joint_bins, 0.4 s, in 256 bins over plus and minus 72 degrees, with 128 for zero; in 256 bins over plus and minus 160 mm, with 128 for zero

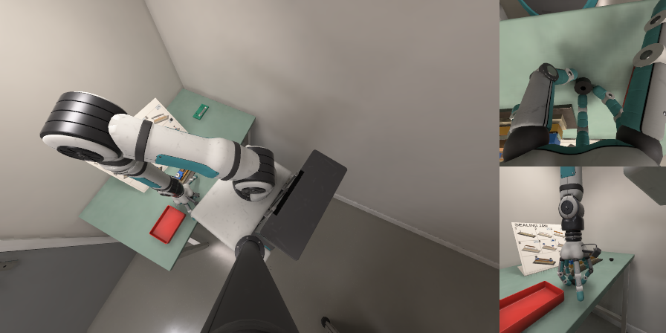R joints -35 49 129 4 2 -10, 341 198 18, 0 0 -100, 76 65 0, 38, tips 0 -27 147, 113 -36 129, 16 22 146, -16 22 147, -112 -36 129. Torso joints 857. Base. Camera -25 144 927, 21 -29 -93, -81 -59 0

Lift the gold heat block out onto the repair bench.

131 114 134 121 136 134 103 128 117 128 129 127 127 134 136 129 122 136 128 128 128 128 128 128 128 128
